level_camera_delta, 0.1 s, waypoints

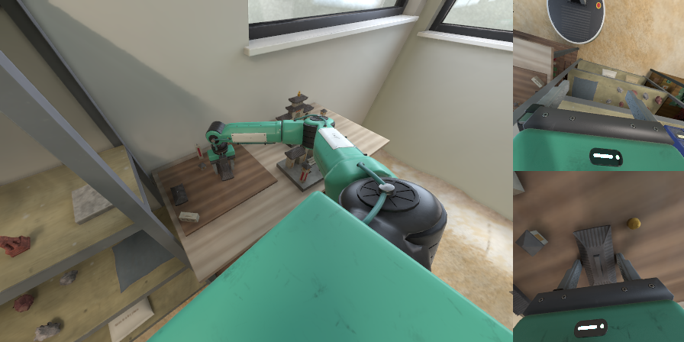R -152 607 554, 0 100 0, 93 0 38, 68. L -382 257 -66, 0 100 0, -75 0 -66, 110. Base. Head -41 48. Camera 1478, 0 75 67, 100 0 0

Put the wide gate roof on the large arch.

R500500499500500500464 L500500500500500500500 B500500500 E501500
